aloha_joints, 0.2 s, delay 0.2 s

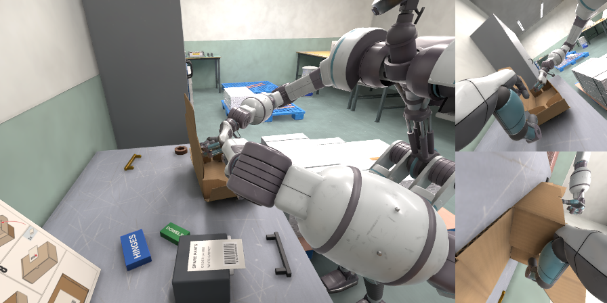R joints 31 64 -17 123 45 -15 -66, 706 -304 62, 95 -9 -29, 10 100 0, 0, tips 24 46 133, 28 63 136, 9 56 79. L joints 83 42 -45 97 118 -69 -58, 694 64 157, -5 -49 -87, 8 86 -50, 28, tips 25 -24 133, 24 -92 135, 9 -54 93. Torso joints 376. Base. Camera 892 564 496, -30 -84 -44, -94 34 -2
[1.445, 0.739, -0.782, 1.700, 2.062, -1.200, -1.005, 0.24, 0.025, -0.024, 0.133, 0.024, -0.092, 0.135, 0.009, -0.054, 0.093, 0.543, 1.111, -0.294, 2.140, 0.793, -0.260, -1.148, 0.00, 0.024, 0.046, 0.133, 0.028, 0.063, 0.136, 0.009, 0.056, 0.079, 0.376, 0.000, 0.000, 0.000]

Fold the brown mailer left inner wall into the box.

[1.430, 0.740, -0.765, 1.685, 2.084, -1.206, -1.032, 0.23, 0.024, -0.025, 0.133, 0.025, -0.092, 0.135, 0.009, -0.054, 0.093, 0.528, 1.094, -0.287, 2.133, 0.770, -0.241, -1.160, 0.00, 0.027, 0.063, 0.124, 0.032, 0.046, 0.122, 0.009, 0.056, 0.079, 0.376, 0.000, 0.000, 0.000]
